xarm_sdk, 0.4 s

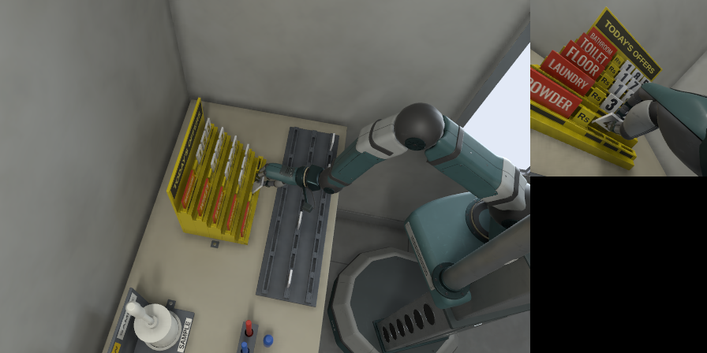R 379 540 73, 24 46 -85, 50 70 52, 0, tips 16 39 124, 16 55 125, 6 45 63. Base. Camera -200 691 1245, 45 -13 -88, -22 -98 3
arm.set_servo_cartesian([378.8, 540.1, 73.1, 148.8, -3.5, 146.5])
arm.set_gripper_position(0)
arm.move_thumb(15.8, 38.9, 123.8)
arm.move_index(16.2, 55.4, 124.5)
arm.move_middle(6.5, 45.4, 63.4)
base.move(0.0, 0.0, 0.0)

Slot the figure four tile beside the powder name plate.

arm.set_servo_cartesian([380.0, 539.6, 63.9, 149.6, -3.0, 146.4])
arm.set_gripper_position(4)
arm.move_thumb(14.8, 46.9, 120.8)
arm.move_index(17.0, 47.6, 121.6)
arm.move_middle(6.5, 45.3, 63.2)
